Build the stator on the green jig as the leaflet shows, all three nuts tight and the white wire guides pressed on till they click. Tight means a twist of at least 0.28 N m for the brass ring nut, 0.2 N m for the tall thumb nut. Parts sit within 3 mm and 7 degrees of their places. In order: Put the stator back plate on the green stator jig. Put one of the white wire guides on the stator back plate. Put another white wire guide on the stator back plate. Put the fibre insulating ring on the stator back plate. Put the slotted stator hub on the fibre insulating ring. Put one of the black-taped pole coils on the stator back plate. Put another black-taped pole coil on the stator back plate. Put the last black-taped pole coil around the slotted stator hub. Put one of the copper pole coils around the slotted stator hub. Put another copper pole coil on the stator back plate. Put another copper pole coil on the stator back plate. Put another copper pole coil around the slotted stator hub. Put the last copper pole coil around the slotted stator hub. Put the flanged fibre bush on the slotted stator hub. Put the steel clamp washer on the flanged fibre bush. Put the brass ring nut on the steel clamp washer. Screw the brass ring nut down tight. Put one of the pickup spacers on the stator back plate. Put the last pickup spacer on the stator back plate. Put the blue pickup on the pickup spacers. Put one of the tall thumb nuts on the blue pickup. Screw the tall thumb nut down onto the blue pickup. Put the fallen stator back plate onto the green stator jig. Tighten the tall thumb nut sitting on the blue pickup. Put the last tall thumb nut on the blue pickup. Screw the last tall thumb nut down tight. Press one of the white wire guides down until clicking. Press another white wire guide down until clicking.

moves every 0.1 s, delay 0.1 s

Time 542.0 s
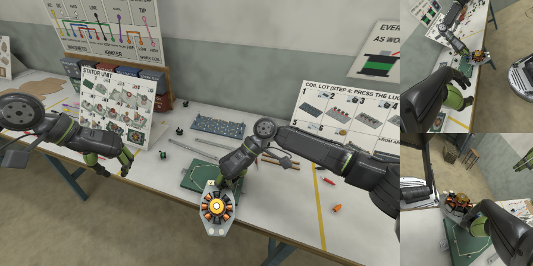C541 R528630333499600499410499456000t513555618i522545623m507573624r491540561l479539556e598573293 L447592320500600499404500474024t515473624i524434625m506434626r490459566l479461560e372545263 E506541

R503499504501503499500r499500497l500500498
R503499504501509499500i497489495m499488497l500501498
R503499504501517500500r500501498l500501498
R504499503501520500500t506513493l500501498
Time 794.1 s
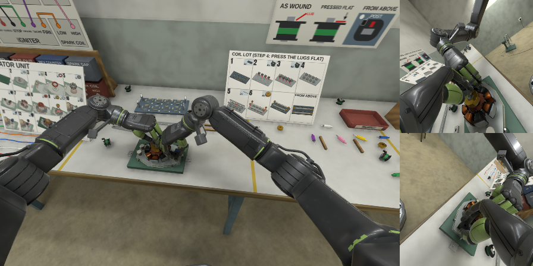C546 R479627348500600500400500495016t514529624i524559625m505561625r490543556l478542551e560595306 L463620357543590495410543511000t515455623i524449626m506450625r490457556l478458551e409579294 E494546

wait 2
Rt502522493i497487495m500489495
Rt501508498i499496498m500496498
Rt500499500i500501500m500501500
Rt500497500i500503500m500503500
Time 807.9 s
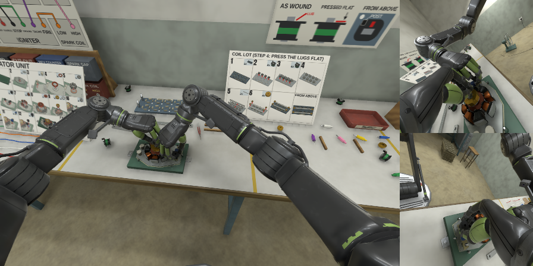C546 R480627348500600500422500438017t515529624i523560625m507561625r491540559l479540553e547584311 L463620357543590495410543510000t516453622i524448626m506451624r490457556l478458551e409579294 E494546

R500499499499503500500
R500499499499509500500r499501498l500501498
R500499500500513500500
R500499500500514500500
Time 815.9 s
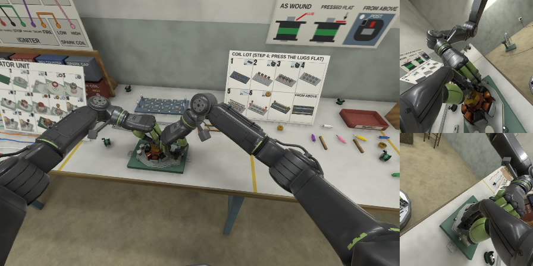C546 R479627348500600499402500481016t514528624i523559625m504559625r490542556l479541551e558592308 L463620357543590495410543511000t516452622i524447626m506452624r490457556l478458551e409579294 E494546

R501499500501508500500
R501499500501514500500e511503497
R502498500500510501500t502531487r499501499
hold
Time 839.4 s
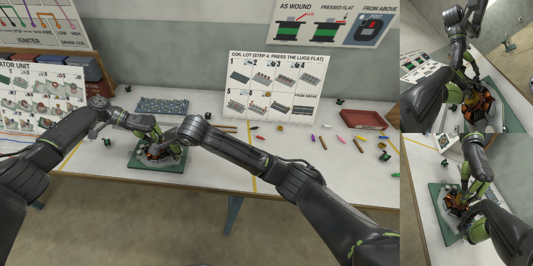C546 R479627348500600500444500583018t515527624i523560625m506561625r490543556l478541551e563599303 L463620357543590495410543511000t515453622i524449626m506452624r490457557l479459552e409579294 E494546

R500498499t500499500i500501500m501500500 Lt501492497i498507497l500500499
R500497499500489500500t500497500i500502500m501502500
R500498498500471500500t500496500i500504500m500504500 Lr500499499
R501498498500460500500t501494500i500508500m500510500r500498502l500499501 Lt501494498i498506498
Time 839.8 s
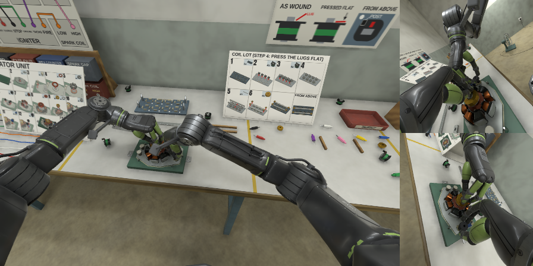C546 R479626348500600500438500579022t514525624i524561625m507562626r490543556l478541551e564598303 L463621357543590495410543511000t515452622i524450625m505452624r490457557l478459551e409579294 E494546

R502498499501457500500t501498500i500508500r500499504l500499503 Li498505498m500503499
R502498500501456501500m500505500r500498507l501497504 Lr500500501l500500501
R501499500500456501500l501499505 Lt501495499m500502499
R501499500500456500500t500501500r500500503 Lt501496499i498505498r500501501
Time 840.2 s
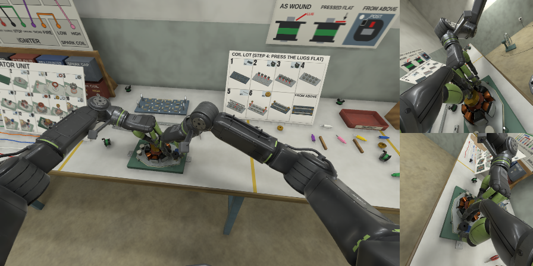C546 R479626347501600500404501526034t515522624i524570625m507571626r490542560l478540554e567592307 L463620357543590495410543511000t515453622i524450626m505453624r490457556l478459551e409579294 E494546

R501499499500457500500i500501501m500499500r500500502l500500502 Lt501497499i498504498m501501499l501500501
R501499499500469501500r500500502l500500502 Lt500498499r500501501
R502498500500486501500 Ll501501501
R502499500501485500500r500500502l500500502 Lt500496499i498505498
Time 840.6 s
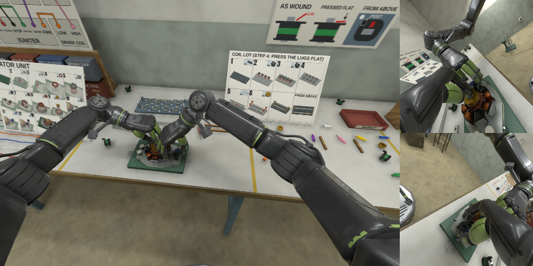C546 R479626347500600500405500468033t515522624i524571626m507571626r490541564l479539558e558586311 L463620357543590495410543511000t516452622i524449626m506452624r490458558l478459552e409579294 E494546

R501500499501470499500r500499501 Lm500503499
R499500497500472499500 Lt500497499m500502499
R497500497t500501500i500497500m500498500 Lt500500499i499504498m500500499r500500501
R499501499500499499500t500505500i500494500m500494500 Li499503499r500501502l500500502
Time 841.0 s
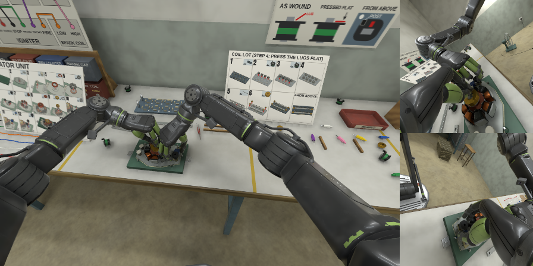C546 R479626348499600500421499439033t515522624i524571626m507571626r490540566l479539559e549581313 L462620357543590495411543511000t516453623i524449626m506453625r490458558l479460553e408580294 E494546

R501500500i500494500 Lt500497499i498505498m500502499
Rt500504500i500493499m500494499 Lt501492497i497507497m499504498r500500499l500499500
Rt500499500i500493500m500494500 Lt501491497l500499498
Rm500495500 Lt501494498i498506497m500503498r500499498
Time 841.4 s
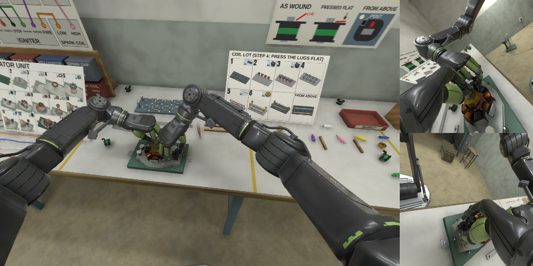C546 R479627348499600500422499438023t515526624i524564626m507564625r490540566l479539559e548581313 L463620357543590495410543511000t516453622i524449626m506453624r490459560l478459554e409579294 E494546

Rm499500500
Rt500510498i499498498m499498498r500500499l500500499 Lt501495499m500502499
Rt501518496i499495497m499494497r500500497l501500497 Lt500496499i499505498
Rt502522494i499492497m500491496
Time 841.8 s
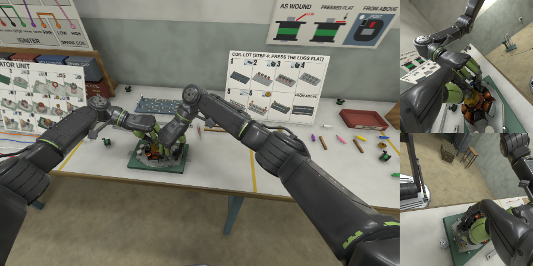C546 R479627348500600500421500438019t515526624i523560625m506561625r490540565l479539559e548581313 L463620357543590495410543511000t515452623i524449626m506452624r490458558l478459553e409579294 E494546

Ri499491497r500500497l501501497 Lt500498499i499504498m500501499
Ri498490497r500500497 Lt500500499i498503499r500500501l501501501
R501499499500512500500r500500497l500500498 Lr500501502l501501502
R501499500500529500500t501520494m499491497r500500497l500500498 Lt500496499i498505498m500502499
R501498500499529501500t502520494l500500498 Lt501491497i498508497m500504498r499500499l500499499
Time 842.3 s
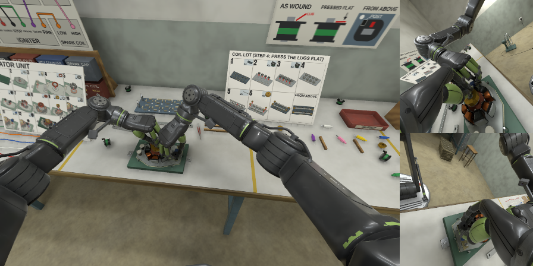C546 R479627347500600501417500444017t515527624i524559625m506561625r490540561l479540555e551582312 L463621357543590495410543510000t516453622i524449626m505452624r490458559l479460554e409579294 E494546

R501499500499515501500r500501497l500501498
R500499500499504500500 Lt501497499i498504498m500501499r500499498
Lt500499500i498503499r500499500
Rm500491496r499501499l500501499 Lt500498499r500500501l501501501
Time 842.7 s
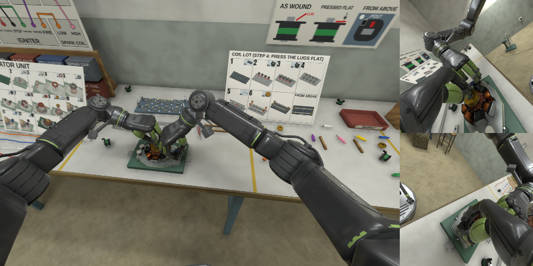C546 R479627348500600500406500467017t515528624i524560625m506560625r490541558l479541552e558586311 L463620357543590495410543511000t515452622i525450626m505452624r490458558l478459553e409579294 E494546

R501499499500511500500 Lt501495498i498506498m500503499
R501499499500529500500 Lr500500499l501500500
R501498499500528500500r500502499e521507495 Lt501494498i498507497l500499499
R501498499500513501500 Lt501495498i498506497
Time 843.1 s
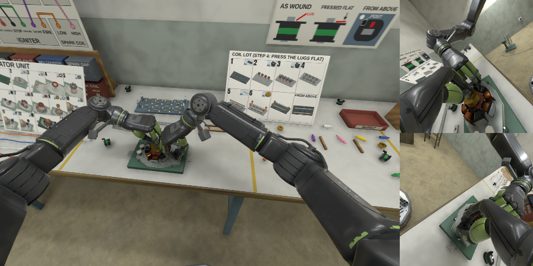C546 R479627348500600500401500488017t515528624i524560625m506560625r490541557l478542551e562589309 L463620357543590495410543511000t515452622i524449626m505452624r490458559l479459553e409579294 E494546

Lt501496499i498505498m500502499
R500498499500501500500 Lt500498499i498504498m501501499
Lr500500501l500501501
Lt501497499
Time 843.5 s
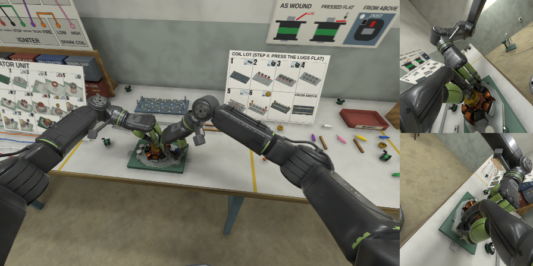C546 R479626348500600500400500500017t514528624i524560625m506561625r490543556l479542551e565589309 L463620357543590495410543511000t515452623i524450626m506452624r490458558l478459553e409579294 E494546

Lt501495499i498505498m500503499
Ll501500500
Lt500497499i498504498m500502499r500500499
R501498499500501500500 Lt500500499i499503499m500500499r500500501
R501499500500514500500 Ll500500501
R500499500500531500500 Lt500496499i498506498m500502499
